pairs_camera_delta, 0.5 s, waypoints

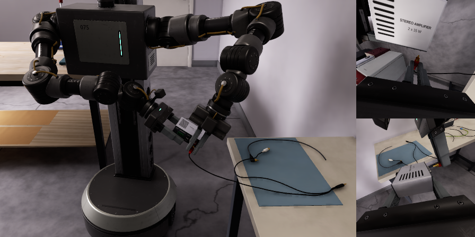R 16 52 912, 80 60 0, -30 40 -86, 70. L 42 87 822, -51 82 26, 84 54 -5, 10. Camera 600, 1 -87 -49

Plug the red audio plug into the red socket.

R: position x=+0 y=+0 z=+1 rotation rx=+0.0 ry=+0.1 rz=-0.1 grip=-10 | L: position x=+2 y=-3 z=+10 rotation rx=+0.0 ry=+0.7 rz=-0.3 grip=-10
